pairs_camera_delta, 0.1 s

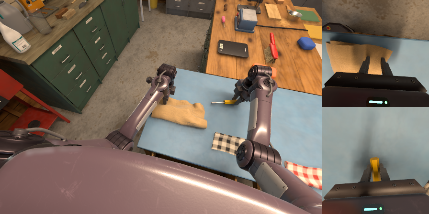R 419 -34 734, 0 51 86, 6 86 -51, 24. L 28 -43 750, 0 51 86, 28 -82 49, 32. Base. Camera 1517, 0 -51 -86

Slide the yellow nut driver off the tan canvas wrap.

R: position x=+13 y=+12 z=-7 rotation rx=+0.0 ry=+3.2 rz=+5.3 grip=-6 | L: position x=+0 y=+0 z=+0 | base forward=+0 left=+0 turn_left=+0.0
